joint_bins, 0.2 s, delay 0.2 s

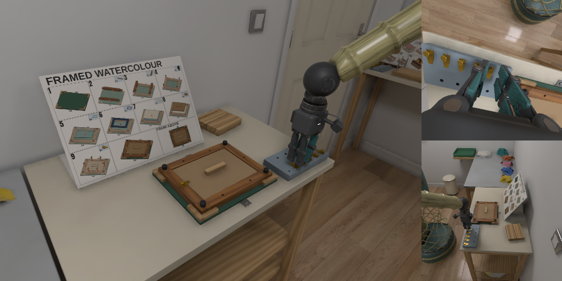R joints 134 49 23 121 102 50 54, 611 -331 865, 1 2 -100, 5 100 2, 23. Torso joints 626. Camera 289 323 1316, 63 -58 -52, -65 -76 5

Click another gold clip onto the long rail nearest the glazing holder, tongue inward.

128 128 128 128 128 128 128 52 128
